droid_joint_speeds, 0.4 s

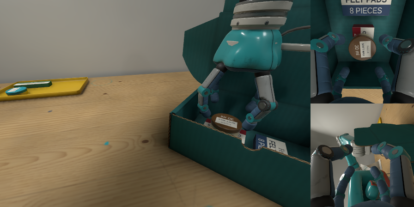R joints 51 68 -36 100 -25 52 -23, 475 -173 289, 4 99 -10, -74 -4 -67, 46, tips 0 -30 123, 29 0 124, 0 30 123, -29 0 123. L joints 105 34 -97 103 -79 67 -51, 403 46 75, 0 0 -100, -74 -68 0, 74, tips 0 44 123, 44 0 123, 0 -44 123, -43 0 123. Torso joints 362. Base. Head 32 29. Camera 155 48 200, 74 47 -48, 53 -85 0

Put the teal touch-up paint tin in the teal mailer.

[0.00, 0.00, 0.00, 0.00, 0.00, 0.00, 0.00, 0.64, 0.000, 0.000, 0.000, 0.000, 0.000, 0.000, 0.000, 0.000, 0.000, 0.000, 0.000, 0.000, 0.09, 0.60, -0.01, 0.37, 0.10, 0.07, -0.24, 0.41, 0.000, 0.000, 0.000, 0.000, 0.000, 0.000, 0.000, 0.000, 0.000, 0.000, 0.000, 0.000, 0.000, 0.000, 0.000, 0.000, 0.00, 0.00]
